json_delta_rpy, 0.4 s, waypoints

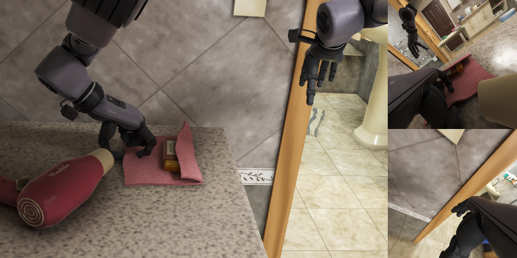R 620 57 106, 0 0 -100, 100 0 0, 96, tips 15 -12 123, 26 105 124, 5 106 125, -16 106 122, -40 102 103. L 380 417 2, 5 -13 -99, -33 93 -14, 17, tips 15 -24 109, 23 -69 110, 5 -43 74, -11 -40 66, -27 -37 59. Camera -462 206 506, 89 9 -44, 14 -99 8

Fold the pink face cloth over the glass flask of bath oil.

{"left": {"position": {"x": -2.2, "y": 3.5, "z": 20.2}, "rotation": {"roll": 5.2, "pitch": 1.7, "yaw": 0.0}, "thumb": {"thumb_x": 0.0, "thumb_y": -0.1, "thumb_z": 0.0}, "index": {"index_x": -0.1, "index_y": 0.4, "index_z": -0.2}, "middle": {"middle_x": 0.0, "middle_y": 0.0, "middle_z": 0.1}, "ring": {"ring_x": -0.1, "ring_y": 0.0, "ring_z": 0.1}, "little": {"little_x": -0.4, "little_y": -0.4, "little_z": -0.6}}}
